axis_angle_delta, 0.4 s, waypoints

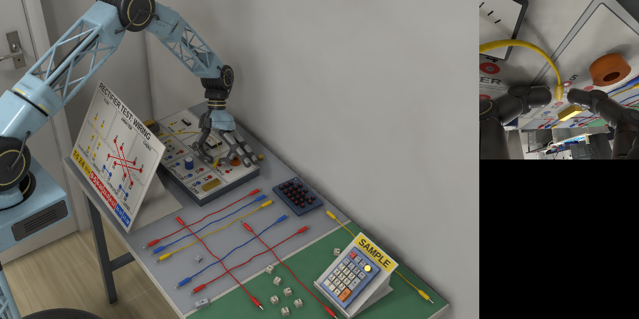R 711 -14 44, -35 -39 -85, 48 -86 20, 18, tips 0 -22 157, 30 124 157, 0 20 160, -30 124 157. Base. Camera -204 -1207 1358, 49 58 -65, 76 -64 1

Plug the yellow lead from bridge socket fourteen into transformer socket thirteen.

position: 0.0 -0.1 -0.5; rotation: -0.86 -0.38 -0.34 0.1; gripper: 0.8; thumb: 0.0 0.4 0.1; index: 0.0 -0.1 0.1; middle: 0.0 -0.7 0.0; ring: 0.0 0.0 0.0
